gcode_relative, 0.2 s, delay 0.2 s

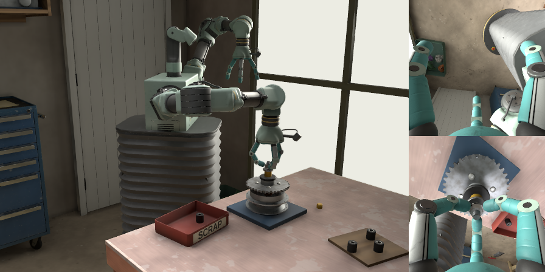R 435 -354 169, 0 -1 -100, -63 -78 1, 24, tips 0 -20 133, 17 10 133, -17 10 132. L 291 248 398, 0 0 -100, 0 -100 0, 142, tips 0 82 147, 71 -41 147, -71 -41 147. Base. Camera 442 -1701 636, -16 95 -26, 99 17 0

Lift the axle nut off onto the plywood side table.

T1 G91 G1 X0.4 Y0.4 Z-0.2 A-0.2 B0.3 C-21.4 S23.3
